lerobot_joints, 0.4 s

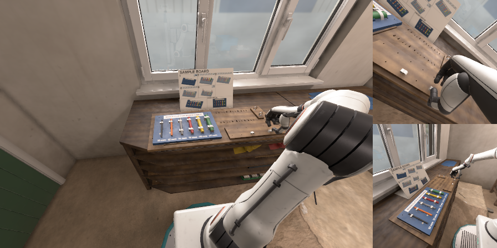R joints 56 16 94 20 64 -92, 490 -421 60, -1 0 -100, 100 0 -1, 6, tips 24 47 154, 25 87 157, 9 61 105, -14 57 94, -30 56 84. Torso joints 284. Base. Head -7 42. Camera 24 145 578, 74 -9 -67, -12 -99 0
{"j1.pos": 56.1, "j2.pos": 15.9, "j3.pos": 93.8, "j4.pos": 20.3, "j5.pos": 63.9, "j6.pos": -91.8, "grip.pos": 4, "thumb_x.pos": 24.3, "thumb_y.pos": 46.8, "thumb_z.pos": 154.1, "index_x.pos": 24.9, "index_y.pos": 86.7, "index_z.pos": 157.0, "middle_x.pos": 9.3, "middle_y.pos": 61.4, "middle_z.pos": 105.4, "ring_x.pos": -13.7, "ring_y.pos": 57.3, "ring_z.pos": 94.0, "little_x.pos": -30.4, "little_y.pos": 55.9, "little_z.pos": 84.1, "t1.pos": 284.2, "forward.pos": 0.0, "left.pos": 0.0, "turn_left.pos": 0.0, "pan.pos": -7.0, "tilt.pos": 42.0}

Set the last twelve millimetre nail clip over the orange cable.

{"j1.pos": 56.0, "j2.pos": 16.3, "j3.pos": 94.8, "j4.pos": 21.3, "j5.pos": 62.7, "j6.pos": -92.3, "grip.pos": 4, "thumb_x.pos": 24.3, "thumb_y.pos": 46.8, "thumb_z.pos": 154.1, "index_x.pos": 24.7, "index_y.pos": 86.3, "index_z.pos": 156.8, "middle_x.pos": 9.2, "middle_y.pos": 61.5, "middle_z.pos": 105.2, "ring_x.pos": -13.8, "ring_y.pos": 57.3, "ring_z.pos": 93.7, "little_x.pos": -29.7, "little_y.pos": 55.9, "little_z.pos": 83.8, "t1.pos": 284.2, "forward.pos": -0.1, "left.pos": 0.0, "turn_left.pos": 0.0, "pan.pos": -7.0, "tilt.pos": 41.9}
